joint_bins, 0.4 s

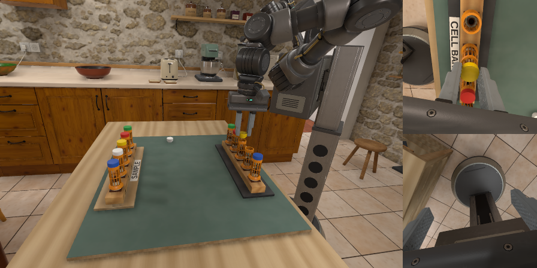R joints 149 3 -96 112 -57 52 -147, 317 14 1144, 0 0 -100, 0 -100 0, 110. L joints 48 144 -61 135 -66 24 39, 82 582 985, 0 0 -100, 82 57 0, 24. Torso joints 647. Base. Camera -153 1160 1222, 52 -76 -38, -82 -58 5

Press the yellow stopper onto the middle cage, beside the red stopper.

128 128 128 128 128 128 128 255 129 127 126 128 128 126 128 0 128 128 128 128
